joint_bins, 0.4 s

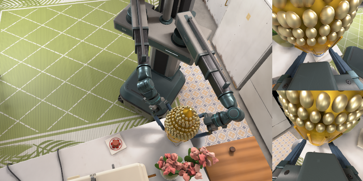R joints -36 91 110 37 -56 -55, 573 363 100, 16 74 -66, 98 -20 2, 80. L joints 49 82 105 48 -99 -97, 548 468 99, 45 -60 -66, -80 -61 1, 80. Torso joints 565. Camera 1041 439 1170, -43 -26 -86, -54 84 2

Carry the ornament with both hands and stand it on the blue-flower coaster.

124 128 128 126 131 132 255 132 129 129 127 125 125 255 128
